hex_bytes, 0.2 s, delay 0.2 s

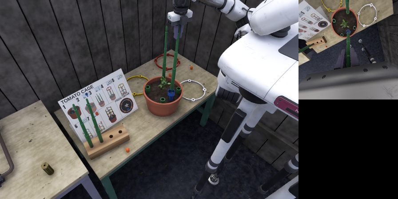R 143 541 920, 0 100 0, 90 0 44, 13. Base. Camera 1153, 0 74 67, 100 0 0

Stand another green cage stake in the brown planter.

86A8F686280380788AFF1800800800
